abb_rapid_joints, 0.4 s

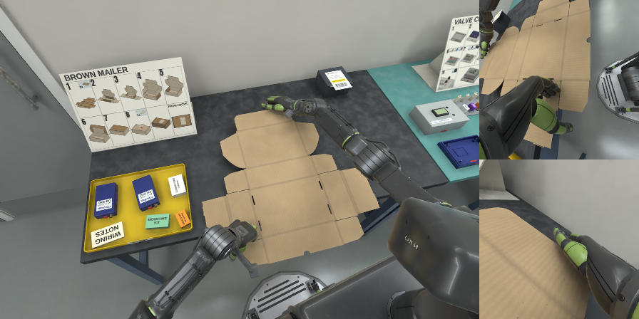R joints 63 14 -39 27 67 -34 -15, 757 -202 9, 22 29 -93, 96 10 26, 0, tips 64 96 80, 23 81 105, 5 84 111, -13 78 106, -32 69 91. L joints 33 55 -51 136 60 -76 1, 300 142 19, -7 16 -98, -40 90 18, 75, tips 15 -2 125, 21 -92 126, 4 -92 125, -12 -93 122, -28 -92 108. Torso joints 418. Base. Camera 109 227 848, 50 -21 -84, -40 -92 -1
T_ROB_R: MoveAbsJ [63.1,14.3,-39.0,26.7,67.2,-33.9,-14.8], vmax, fine, tool0;
T_ROB_R: g_MoveTo 0.0;
T_ROB_R: Set_thumb [64.0,95.6,80.1];
T_ROB_R: Set_index [23.0,80.8,105.1];
T_ROB_R: Set_middle [4.8,84.5,111.4];
T_ROB_R: Set_ring [-13.5,78.2,105.8];
T_ROB_R: Set_little [-31.9,68.8,91.0];
T_ROB_L: MoveAbsJ [32.6,54.7,-51.2,136.3,59.8,-75.5,1.1], vmax, fine, tool0;
T_ROB_L: g_MoveTo 74.6;
T_ROB_L: Set_thumb [15.1,-2.3,124.8];
T_ROB_L: Set_index [21.0,-92.0,125.5];
T_ROB_L: Set_middle [4.0,-91.8,125.1];
T_ROB_L: Set_ring [-12.4,-92.6,121.8];
T_ROB_L: Set_little [-27.6,-92.4,108.1];
Set_torso [417.8];
Set_base [0.0,0.0,0.0];

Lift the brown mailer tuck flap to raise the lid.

T_ROB_R: MoveAbsJ [58.5,22.5,-46.6,46.8,58.8,-40.7,7.1], vmax, fine, tool0;
T_ROB_R: Set_thumb [64.2,95.9,79.5];
T_ROB_R: Set_index [23.1,80.8,105.1];
T_ROB_R: Set_middle [4.8,84.3,111.3];
T_ROB_R: Set_ring [-13.5,78.1,105.8];
T_ROB_R: Set_little [-32.0,68.8,90.9];
T_ROB_L: MoveAbsJ [32.6,54.6,-51.4,136.0,59.9,-75.8,1.1], vmax, fine, tool0;
T_ROB_L: g_MoveTo 74.8;
T_ROB_L: Set_thumb [15.2,-2.1,124.8];
T_ROB_L: Set_index [21.0,-92.2,125.5];
T_ROB_L: Set_middle [4.1,-92.7,125.1];
T_ROB_L: Set_ring [-12.5,-92.4,121.8];
T_ROB_L: Set_little [-27.7,-94.3,107.3];
